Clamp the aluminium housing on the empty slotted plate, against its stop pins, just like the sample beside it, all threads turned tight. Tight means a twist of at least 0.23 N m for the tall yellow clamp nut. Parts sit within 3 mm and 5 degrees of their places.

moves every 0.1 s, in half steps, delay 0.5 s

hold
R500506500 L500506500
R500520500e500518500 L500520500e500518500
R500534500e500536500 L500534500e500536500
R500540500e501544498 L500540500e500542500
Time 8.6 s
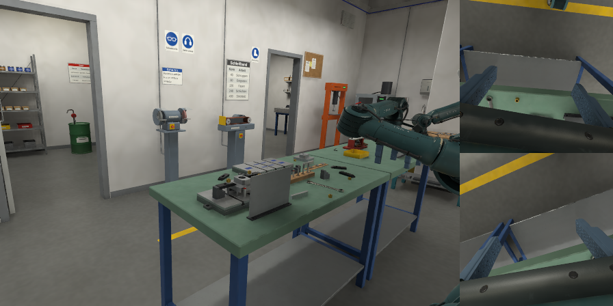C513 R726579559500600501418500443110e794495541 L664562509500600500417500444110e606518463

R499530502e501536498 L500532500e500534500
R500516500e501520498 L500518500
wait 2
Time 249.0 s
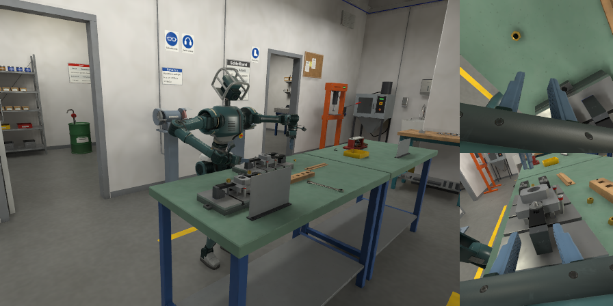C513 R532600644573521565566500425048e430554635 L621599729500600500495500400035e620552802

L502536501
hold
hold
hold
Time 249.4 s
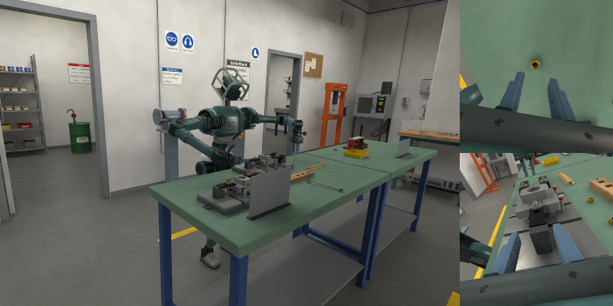C513 R532600644573521565566500425048e430554635 L631612738500600500536500407035e617554811

hold
hold
L498498499
hold
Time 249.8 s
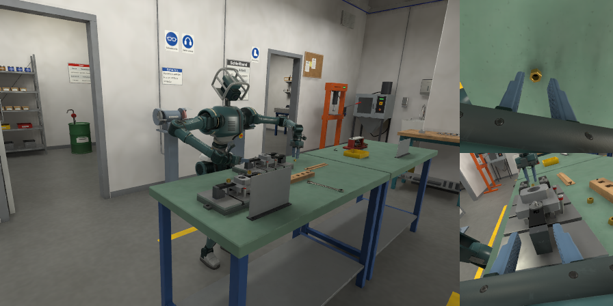C513 R532600644573521565566500425048e430554635 L631618738500600499538500408035e617557812

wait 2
L500514500
L500526500502498501500
L501532503
L502528501
L500518500
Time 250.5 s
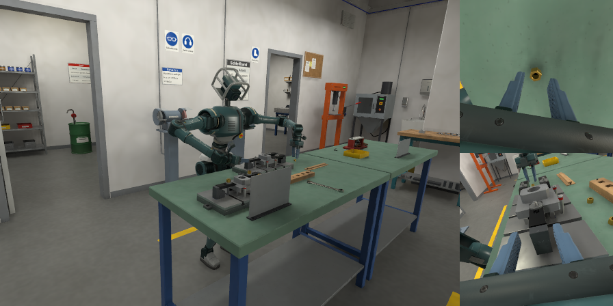C513 R532600644573521565566500425048e430554635 L631618738500600499538500407035e617557812

hold
hold
L500498500500500500465
hold
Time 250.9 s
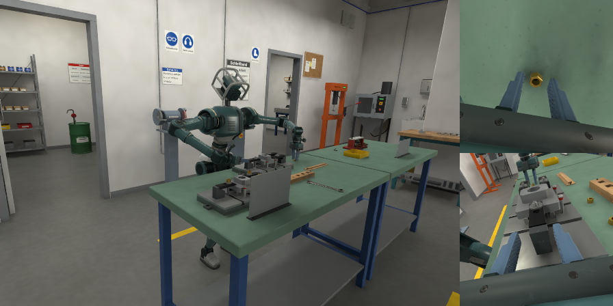C513 R532600644573521565566500425048e430554635 L631623739499600500539501408035e617559811

hold
hold
hold
hold
hold
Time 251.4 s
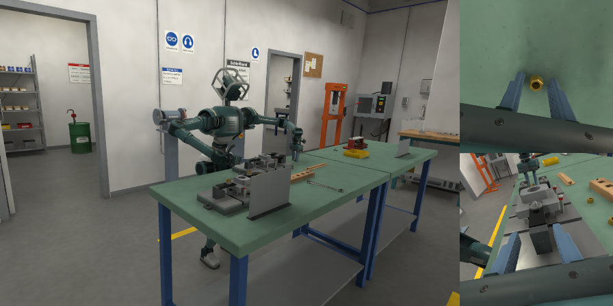C513 R532600644573521565566500425048e430554635 L631624739499600500539501408031e617559811

hold
R511506509 L500474500
R523514520 L500442500
R531520525498498499500 L495406497
R533520526 L487388491
R530518524 L466392468
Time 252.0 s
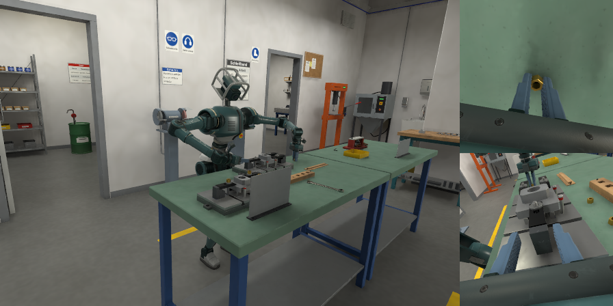C513 R532600644573521565566500425048e430554635 L631624739499600500539501408016e617559811

R525516521500500500460 L443412445500498500500
R514510512500500500460 L422448422502496501500e520478427
R505504503500502500460 L412480411502496501500
R503500499498500499461 L406496407500496500500
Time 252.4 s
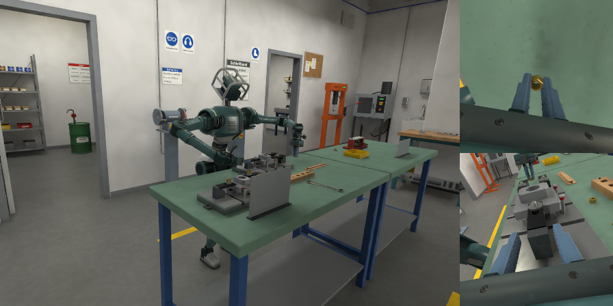C513 R536602647573522565567499425048e433555633 L631613738499600500539500408016e617556812

R500500500 L404500406500496500500
R500500500500500500500 L407500405500496500500
L407500405499496502500
L406500407497496501500
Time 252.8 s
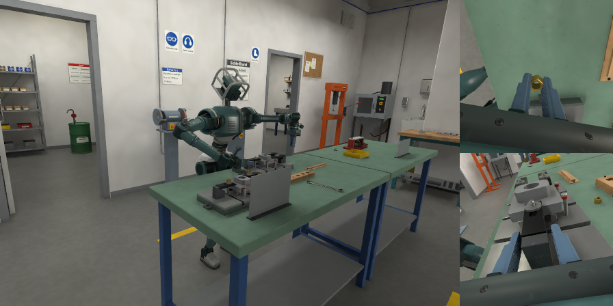C513 R541605651573522565567499426038e438556631 L620595728499600500540500408016e620551802

L406500407498496499500
L407500408500496500500
L406500407499496502500
L406500407499496502500
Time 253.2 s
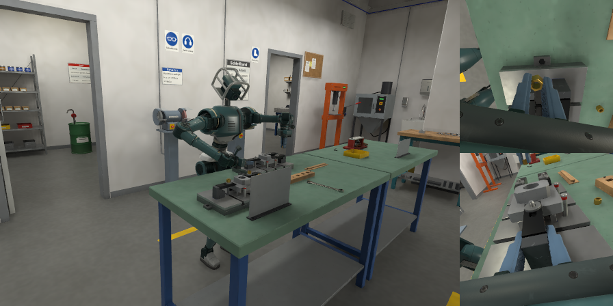C513 R541605651573521565567499426030e438556631 L602594711500600501542501409016e620550779

L407500408498496499500
L407500408498496499500
L412500411
L429500429499498502500
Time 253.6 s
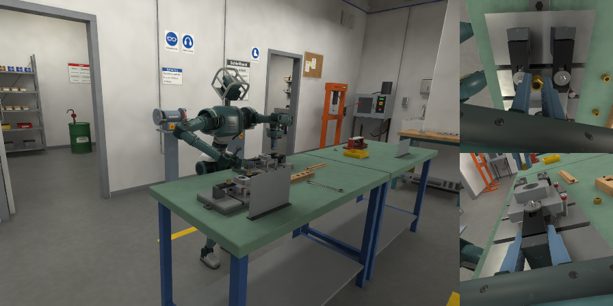C513 R542605651573522565567499425030e438556631 L582594691500600501545501411016e613549754

L449500450499498502500
L475500472
hold
hold
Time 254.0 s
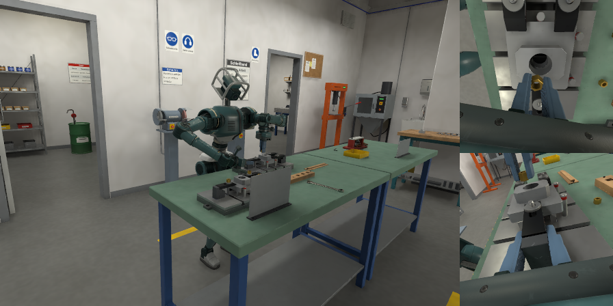C513 R542605651573521565567499425030e438556631 L559594669500600501548501413016e597547733

hold
hold
hold
L503502502
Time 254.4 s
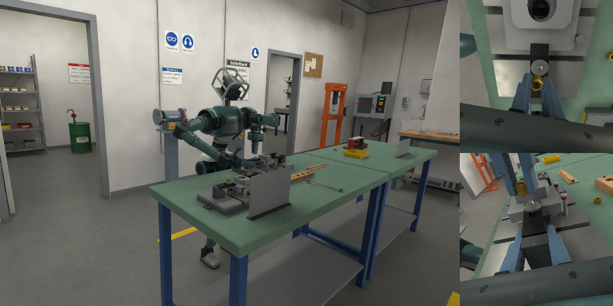C513 R542605651573521565567499425030e438556631 L547594658499600501550501413016e584546723

L507506504
L507508504
L507508504498498499500
L508508503
L508508503
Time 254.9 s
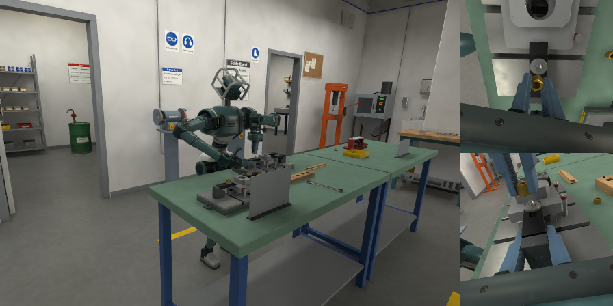C513 R541605651573521565567499425030e438556631 L547594658499600501549501413016e584546723

L505510503
L502510501
L500512500
L500512500
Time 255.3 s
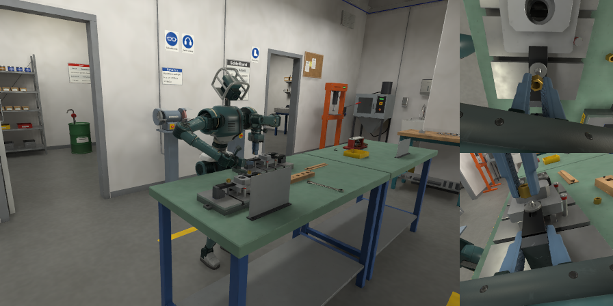C513 R541605651573521565567499425030e438556631 L548595659500600500550500413016e586547724

L500510500
hold
L500500500
hold
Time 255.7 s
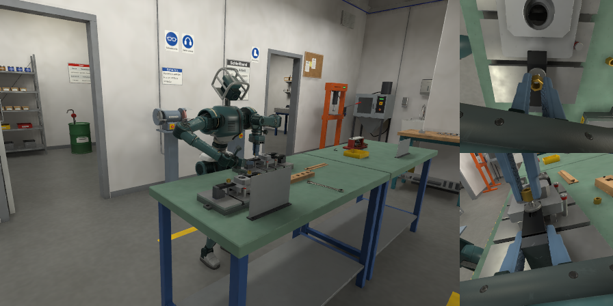C513 R541605651573521565567499425030e438556631 L550597659500600500550500414016e587548724

hold
hold
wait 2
L500500500500512500500
L500500500500526500500
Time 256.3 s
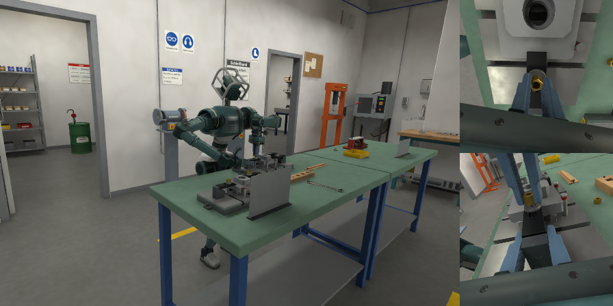C513 R541605651573521565567499425030e438556631 L550599659500600500550500414016e587549724

L500502500501542498500
L502502501501558498500
L502502501501582498500
L502502501500600500500
L502500501501610498500
L502500501501612498500
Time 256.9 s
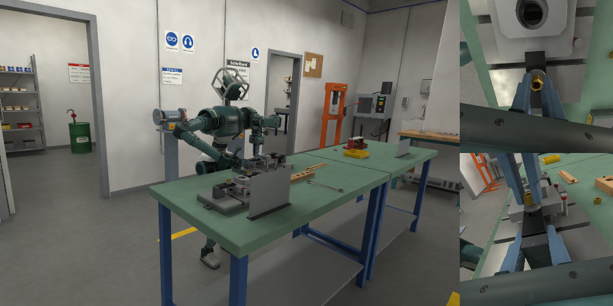C513 R541605651573521565567499425030e438556631 L549599659500600500542500409016e587549724

L502500501501614498500
L502500501500614500500
L502500501500614500500
L502500501501612498500
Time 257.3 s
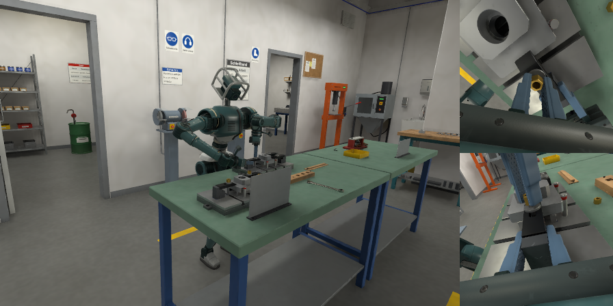C513 R541605651573522565567499425030e438556631 L549599659499600500478500403016e587549724

L500500500501612498500
L502500501501614498500
L502500501500614500500
L502500501500614500500
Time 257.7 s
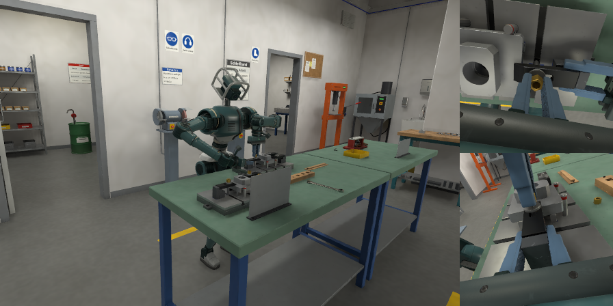C513 R541605651573522565567499425030e438556631 L549599659499600500418500442016e587548725

L500500500501614498500
L500500500501614498500
L500500500501614498500
L503500499500612500500
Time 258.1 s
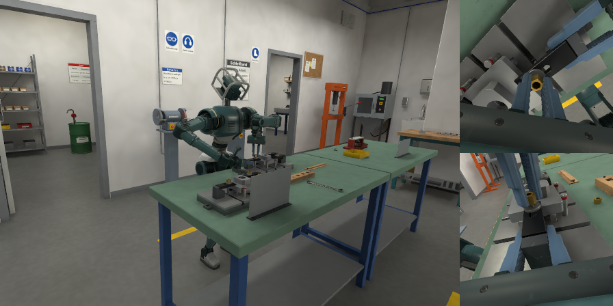C513 R541605651573522565567499425030e438556631 L549599659500600500405500531016e587548724

L502500501500612500500
L502500501500614500500
L500500500501614498500
L500500500501614498500
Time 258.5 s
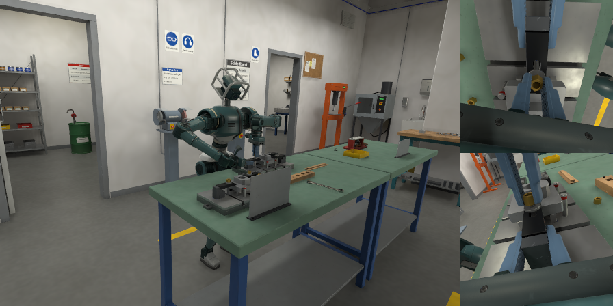C513 R541605651573522565567499425030e438556631 L549599659500600500459500591016e587548724

L500500500501614498500
L502500501500612500500
L502500501500614500500
L500498500501610498500
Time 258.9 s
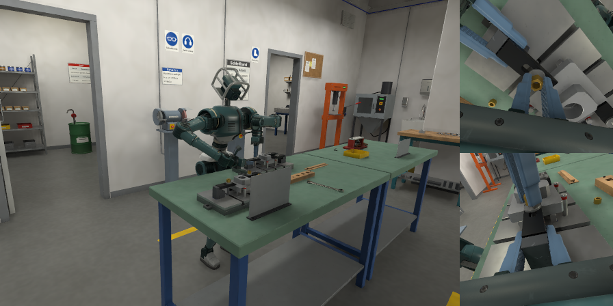C513 R541605651573522565567499425030e438556631 L550599659500600500539501592016e587548725

L500498500501592498500
L500500500501570498500
L502500501500540500500
hold
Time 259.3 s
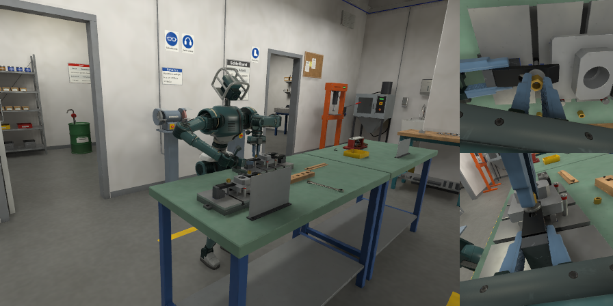C513 R541605651573522565567499425030e438556631 L550599659500600499594501534016e587547725

hold
hold
L500500500501500498500
L500500500501500498510
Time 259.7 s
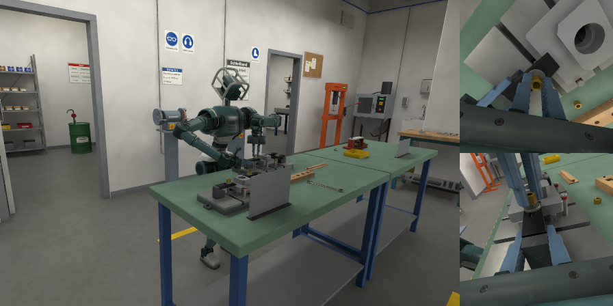C513 R541605651573522565567499425030e438556631 L550599659500600500596500474016e587547725

hold
hold
hold
L500500500500498500500
L500504500500488500500
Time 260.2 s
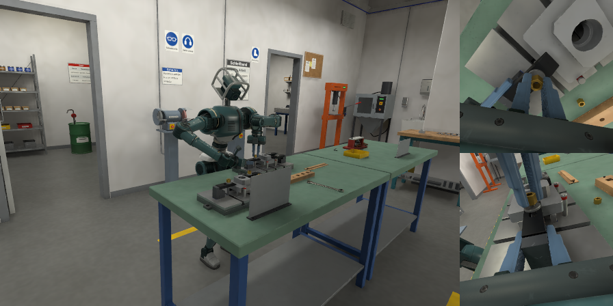C513 R541605651573521565567499425030e438556631 L550599659500600500596500471016e587547725

L500506500500474500500
L500506500500450500500
L500502500500426500500
L500500500500408500500e500510500
L500498500499396502500
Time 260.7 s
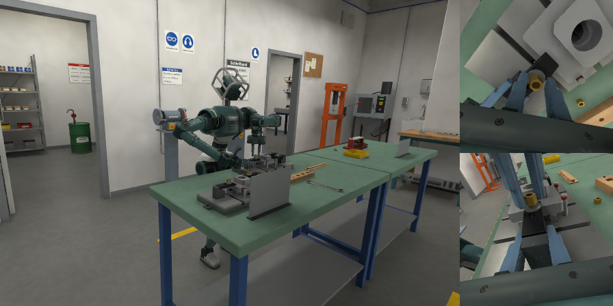C513 R541605651573521565567499425030e438556631 L550599659500600500596500472026e587547724

L500500500499388502500
L500500500500386500500
L500500500500388500500
L500500500500388500500
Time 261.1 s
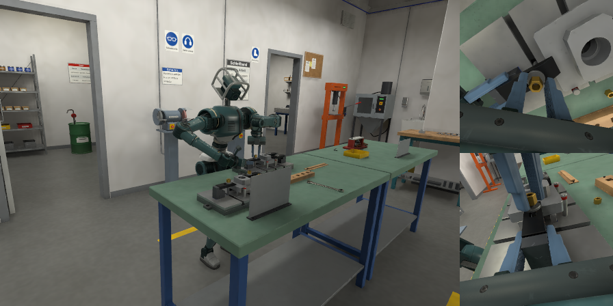C513 R541605651573522565567499425030e438556631 L550600659500600500600500506026e587548724

L500500500500388500500
L500500500500388500500
L500500500500388500500
L500500500500388500500
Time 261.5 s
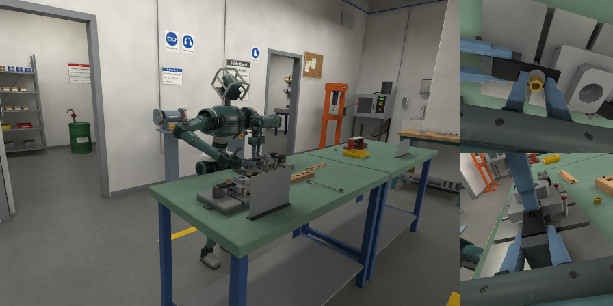C513 R541605651573522565567499425030e438556631 L550600659500600500566500575026e587549724

L500500500500388500500
L500500500500388500500
L500500500498386499500
L500500500498386499500
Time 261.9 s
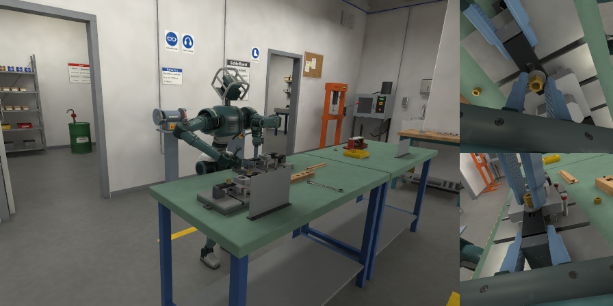C513 R541605651573521565567499425030e438556631 L550600659500600500500500600026e587549724

L500500500500388500500
L502500501500388500500
L500500500500388500500
L500500500500388500500e500508500
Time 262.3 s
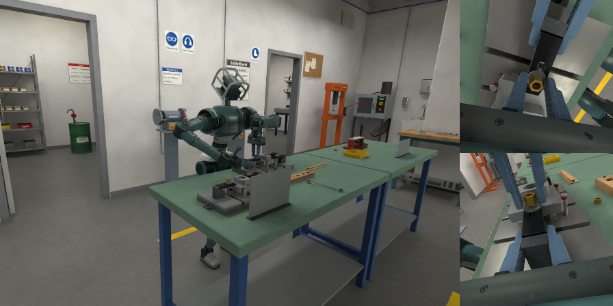C513 R541605651573522565567499425030e438556631 L550600659500600501421500561026e586549724

L500500500500388500500
L500502500500386500500
L500500500500388500500
L500500500500390500500
